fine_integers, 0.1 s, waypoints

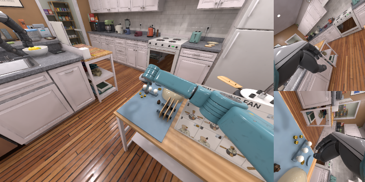R 713 -85 177, 44 -49 -76, 73 68 -2, 14, tips 16 33 124, 21 61 125, 4 61 125. L 507 387 463, 34 1 -94, -94 -5 -34, 33, tips 15 -23 124, 21 -71 125, 4 -71 125. Base. Head 0 39. Camera 174 0 544, 78 0 -63, 0 -100 0
71300,-8504,17732,9728,22666,-3842,1368,1561,3263,12406,2125,6144,12503,429,6117,12520,50748,38701,46336,-20836,19760,-3565,3293,1465,-2275,12450,2079,-7058,12527,439,-7078,12482,0,0,0,4,6806

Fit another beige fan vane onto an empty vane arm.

71318,-8477,17730,9782,22683,-3777,1373,1555,3326,12402,2115,6096,12501,408,6128,12510,50692,38658,46368,-20758,19858,-3520,3258,1483,-2200,12453,2078,-7093,12528,346,-6997,12475,-2711,-4682,310,-129,6964
